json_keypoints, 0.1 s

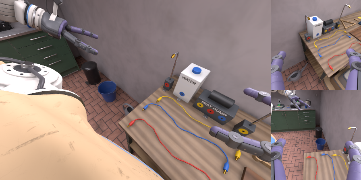R 276 -8 1298, 13 96 -24, 99 -14 -4, 126, tips 0 -74 146, 0 74 147. L 241 441 1287, 70 -48 -52, -53 -85 8, 126, tips 0 75 146, 0 -74 147. Base. Head 45 49. Camera 67 54 1473, 47 47 -75, 70 -71 0
{"right": {"points": [260.8, -123.0, 1327.1, 203.8, 2.7, 1301.0, 348.3, -17.9, 1294.9], "thumb": [0.0, -74.4, 146.1], "index": [0.0, 73.6, 146.7]}, "left": {"points": [156.7, 498.6, 1350.2, 202.6, 378.9, 1292.8, 279.4, 502.7, 1281.8], "thumb": [0.0, 74.6, 146.0], "index": [0.0, -74.1, 146.5]}, "base": [0.0, 0.0, 0.000], "head": [0.782, 0.850]}

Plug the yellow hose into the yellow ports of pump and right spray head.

{"right": {"points": [263.8, -120.0, 1326.9, 206.8, 5.7, 1300.6, 351.2, -15.0, 1294.2]}, "left": {"points": [159.4, 501.0, 1348.5, 205.1, 381.2, 1291.3, 281.8, 505.0, 1279.8]}, "base": [0.2, 0.1, 0.000]}
